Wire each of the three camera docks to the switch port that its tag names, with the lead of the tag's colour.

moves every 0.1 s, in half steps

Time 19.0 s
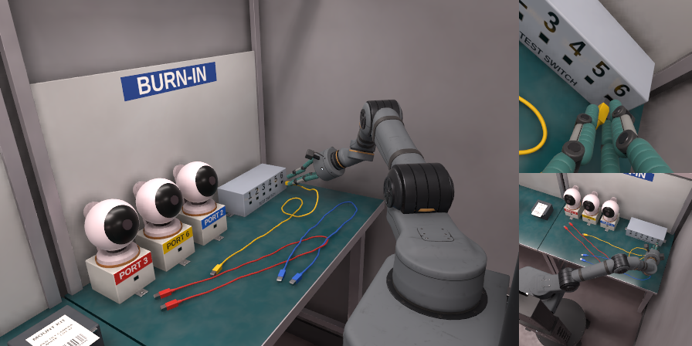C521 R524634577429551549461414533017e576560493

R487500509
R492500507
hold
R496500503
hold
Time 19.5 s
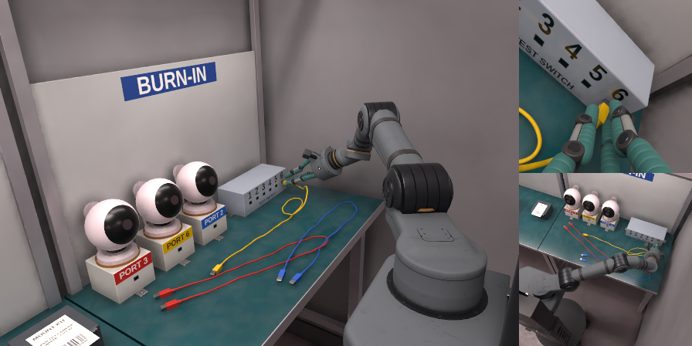C521 R522634578430551549461414533017e575561494

hold
hold
R490500506
R483500512
R478500514
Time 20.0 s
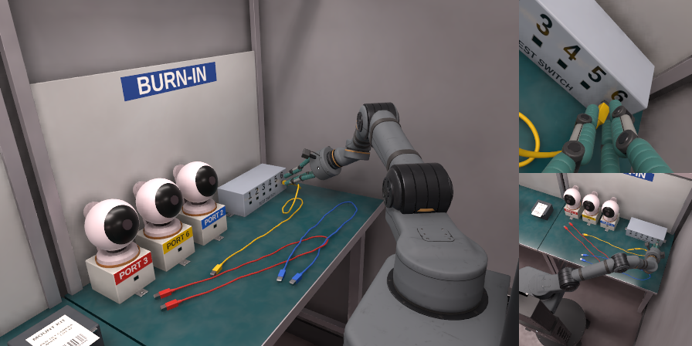C521 R521634578430551549461414533017e574562494

R474500516
R472500517
R477500516
R477500516
R478500514
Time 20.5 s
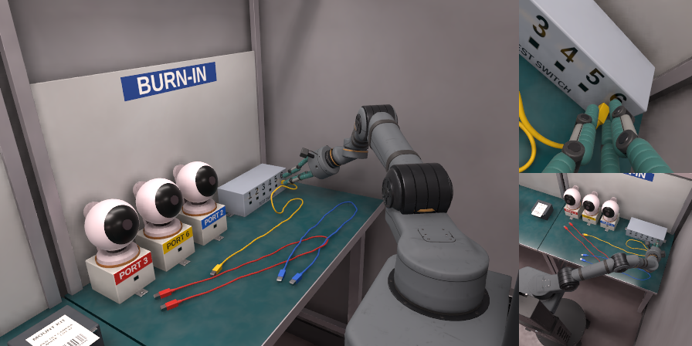C521 R520634579430552549460415534017e573563494

R485500508
R492500503
R498500499
R502500496
R504500497
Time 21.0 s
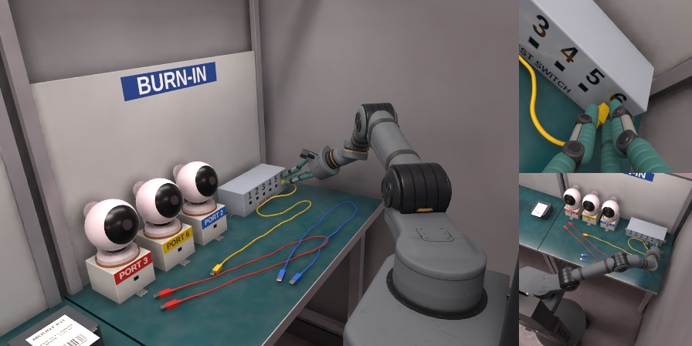C521 R520634579430551550461414532017e574562494

hold
hold
hold
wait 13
R504500497500500500510
R504500497500500500508
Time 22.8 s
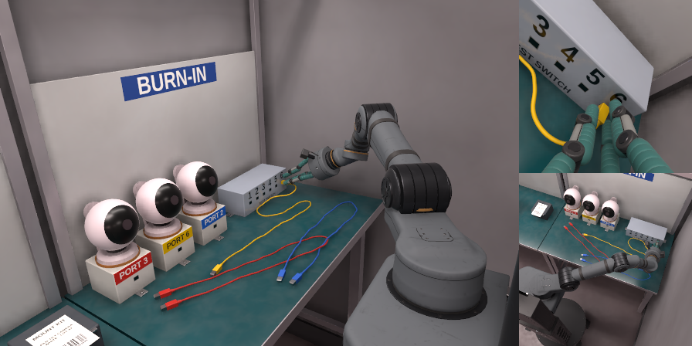C521 R520634579430550550461414532018e574562494

R504500497
hold
R500500500500500500507
R505496498
R511492492
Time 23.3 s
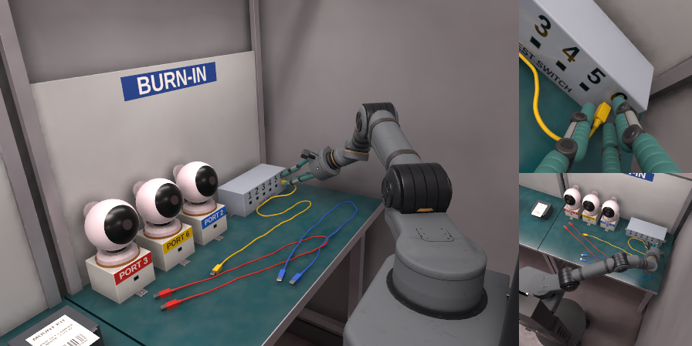C521 R521634578430550550461414532030e574561494

R515486483500498500500
R516480472500496500510
R508480455500490500500
R495482437500482500500
R478488427500474500500
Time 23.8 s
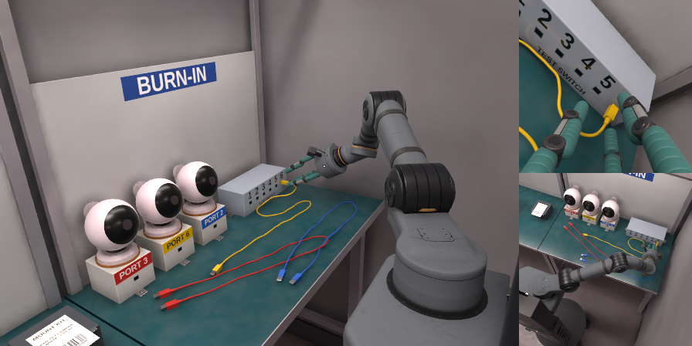C521 R523629569426550545459414529044e578553491

R461494419500468500500
R452500415500464500500
R452502415500462500500
R455500418499460502500
R455500418499460502500
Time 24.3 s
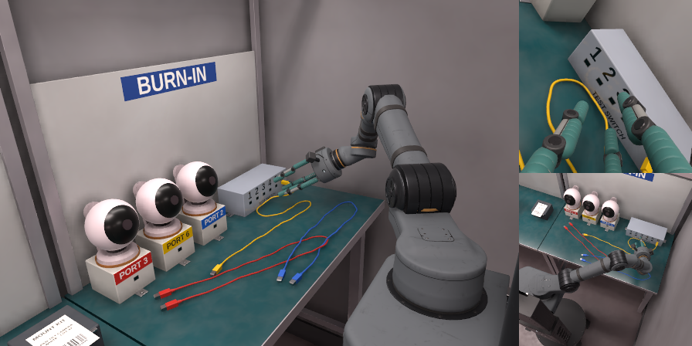C521 R513628547416550521452413515044e576550490

R454502420500460500500
R454502420500460500500
R456500421500462500500
R459500420500462500500
R459500420500462500500
